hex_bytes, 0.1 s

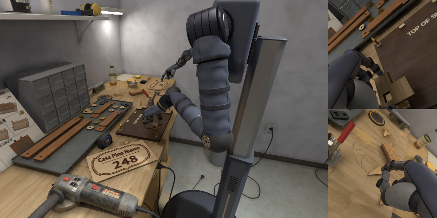R 64 422 1325, 0 100 0, -97 0 25, 0, tips 33 78 94, 29 109 122, 5 40 64, -10 38 59, -22 37 54. L -44 498 802, 0 100 0, 97 0 -24, 39, tips 15 -10 124, 15 -83 125, 6 -45 62, -10 -42 56, -22 -42 51. Base. Camera 586, 2 45 90, 100 -4 0

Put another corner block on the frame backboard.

800800800800800800FFF80080080080080080080080080080080080080080080081882781A7F77F57FFC1A800800800800800800800800800800800800800800800800800800
